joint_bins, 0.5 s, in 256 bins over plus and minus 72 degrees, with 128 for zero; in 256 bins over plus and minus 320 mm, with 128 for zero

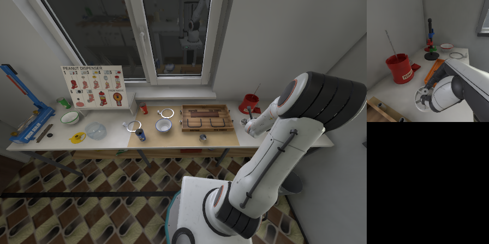R joints 25 26 129 25 -31 52, 631 -252 878, 61 16 -78, 27 -96 1, 5, tips 21 47 177, 22 83 179, 9 63 89, -14 60 80, -31 59 72. Torso joints 529. Base. Camera 16 164 1589, 61 7 -79, 11 -99 0

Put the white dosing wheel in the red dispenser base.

121 124 112 203 135 68 0 128 128 128 128 128 128 128 128 128 128 128 128 128 128 128 128 128 128 128
